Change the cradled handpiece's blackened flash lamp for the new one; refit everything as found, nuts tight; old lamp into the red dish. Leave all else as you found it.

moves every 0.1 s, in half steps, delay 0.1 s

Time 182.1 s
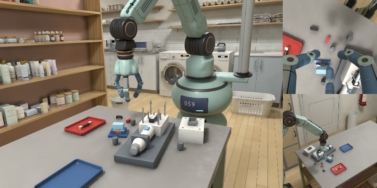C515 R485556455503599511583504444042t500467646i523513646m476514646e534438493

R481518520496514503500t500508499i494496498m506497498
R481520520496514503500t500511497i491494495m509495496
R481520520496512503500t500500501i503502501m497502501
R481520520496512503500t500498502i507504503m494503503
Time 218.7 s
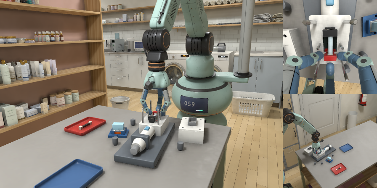C515 R512566438500600501436500577027t500475647i521515647m488507642e544438487

R500496500i500499500
R499480502
R499462502m498501501
R499446502
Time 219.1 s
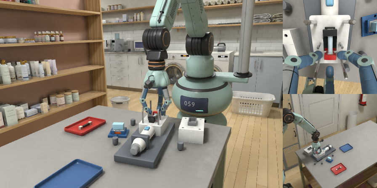C515 R512564438500600501436500577035t500474647i523513647m479512646e544437488

R499438502500498500500t500493500i506503500m493504500
R493448501500496500500t500482500i516509500m483510500
R483466498500494500500t500482500i516509500m483510500
R463490498500492500500i512507500
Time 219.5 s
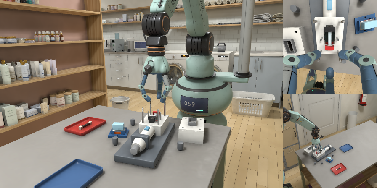C515 R512552439500600500435500576049t500466647i528516647m472516647e548432494

R444508497500492500500
R429528499500488500500
R419540498502484501500
R414550498502484501500
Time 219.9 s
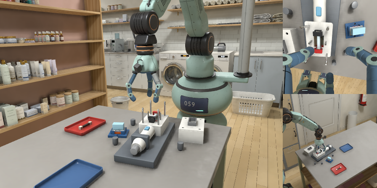C515 R503552438500600500431500573075t500455647i539523647m461523647e542436491

R419552498499486502500
R429552499499486502500
R445546500499488502500
R462538500499490502500
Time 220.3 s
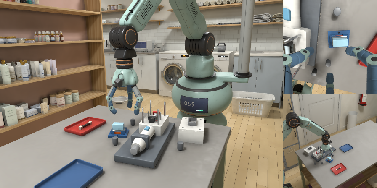C515 R483564438500600501422500563075t500455647i540523647m460523647e530446486

R481524498
R494512499500498500500
hold
hold
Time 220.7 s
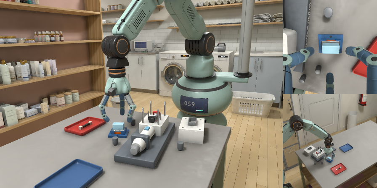C515 R478570437500600501419500559075t500455647i540523647m460523647e526451483

R500504500
R499524502499502502500
R498544504499504502500
R499548502
